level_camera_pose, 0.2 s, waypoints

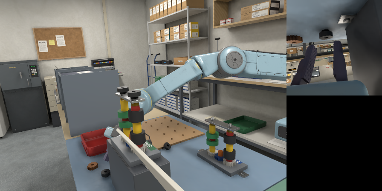R -107 301 505, -44 77 -46, 72 0 -69, 32. Camera 344, -2 22 98, 100 8 0
R473575376456577454572500431032

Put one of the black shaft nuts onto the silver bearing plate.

R470578373456577454572500431032
